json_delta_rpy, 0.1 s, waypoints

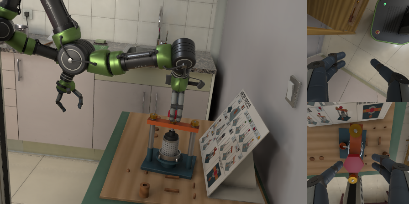R 555 -368 1057, -1 0 -100, -33 -95 0, 68, tips 0 -44 146, 12 41 146, -12 41 146. L 232 228 843, 24 1 -97, -97 -5 -24, 59, tips 0 39 145, 12 -37 146, -12 -37 146. Base. Camera 155 -1387 1500, 28 89 -35, 96 -26 9

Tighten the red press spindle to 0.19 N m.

{"right": {"position": {"x": 4.5, "y": 2.1, "z": 0.3}, "rotation": {"roll": -0.5, "pitch": 0.0, "yaw": 0.1}, "thumb": {"thumb_x": 0.0, "thumb_y": 1.8, "thumb_z": 0.2}, "index": {"index_x": 0.0, "index_y": 0.4, "index_z": 0.0}, "middle": {"middle_x": 0.0, "middle_y": 0.4, "middle_z": 0.0}}, "left": {"position": {"x": -0.8, "y": -0.1, "z": 0.2}, "rotation": {"roll": -0.1, "pitch": 0.0, "yaw": 0.0}, "thumb": {"thumb_x": 0.0, "thumb_y": 0.3, "thumb_z": 0.0}, "index": {"index_x": 0.0, "index_y": -0.4, "index_z": 0.0}, "middle": {"middle_x": 0.0, "middle_y": -0.4, "middle_z": 0.0}}, "base": {"forward": 0.3, "left": 0.4, "turn_left": 0.0}}
